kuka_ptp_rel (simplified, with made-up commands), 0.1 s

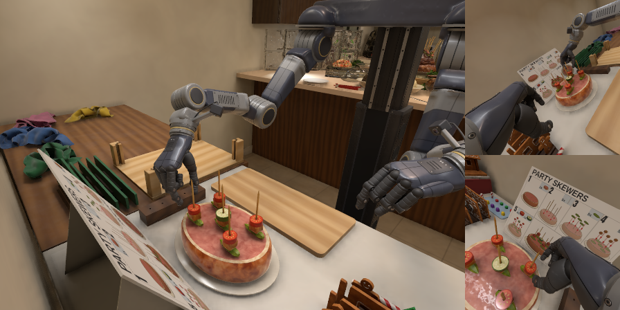R joints 8 52 -12 53 34 -70 -8, 683 -127 138, -7 30 -95, 97 26 1, 22, tips 15 21 125, 15 73 125, 6 43 74, -10 40 66, -22 39 59. L joints 7 18 24 105 52 -92 -43, 495 209 193, 27 -39 -88, -78 45 -44, 22, tips 15 -21 125, 15 -73 125, 6 -43 74, -10 -40 66, -21 -39 59. Torso joints 619. Base. Camera 965 328 489, -62 -66 -43, -73 68 1

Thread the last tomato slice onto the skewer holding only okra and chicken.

R: PTP_REL {A1 2.23, A2 -2.04, A3 0.60, A4 5.11, A5 0.74, A6 -2.16, A7 -1.17}
R: GRIP(21.4)
L: GRIP(22.2)
